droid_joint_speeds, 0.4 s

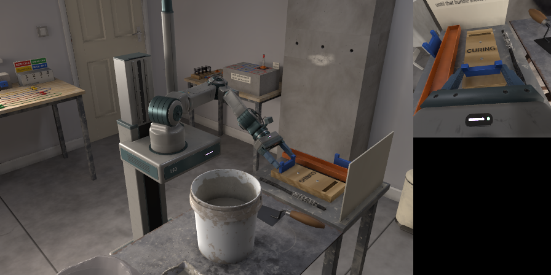R joints -107 90 -82 138 -40 -38 -53, 497 221 906, 86 -2 -51, -3 -100 -1, 89. Torso joints 509. Base. Camera 1146 -819 1567, -65 63 -42, 70 71 -2

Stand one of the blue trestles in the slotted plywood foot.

[0.01, 0.00, 0.00, 0.00, 0.01, -0.01, 0.00, 0.00, 0.000, 0.000, 0.000, 0.000]
